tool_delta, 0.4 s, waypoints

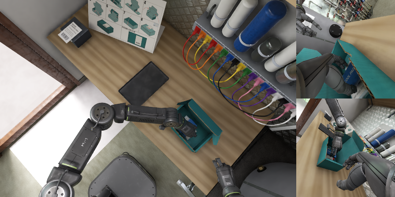R 304 905 -109, 7 96 27, -21 -25 95, 38, tips 13 14 104, 20 65 106, 5 65 105, -8 33 56, -18 33 50. L 208 1018 72, 31 91 26, -65 0 76, 56, tips 13 -5 105, 20 -74 105, 5 -74 105, -8 -34 51, -18 -34 47. Base. Camera 1059, 0 98 22, 100 0 0

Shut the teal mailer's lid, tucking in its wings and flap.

R501501500501500501501t500500500i500500500r500500500l500500500 L491505442500500500501t500500500i500500500m500500500r500500503l500500501 B500500500
